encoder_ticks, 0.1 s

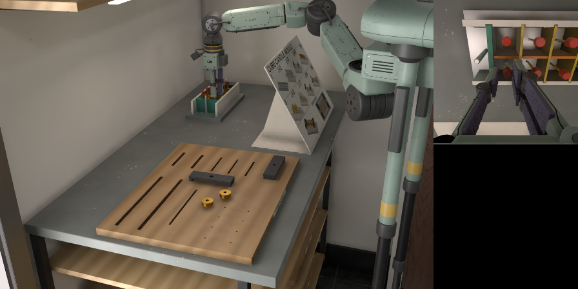R joints 46 122 -105 79 -56 84 15, 801 -60 91, 1 -1 -100, 22 -98 1, 20. Torso joints 614. Base. Camera -184 1391 690, 51 -75 -42, -83 -55 -3
2568,3437,858,2948,1410,3000,2214,20,614,0,0,2048

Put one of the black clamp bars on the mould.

2568,3437,859,2948,1410,3000,2214,20,614,0,0,2048
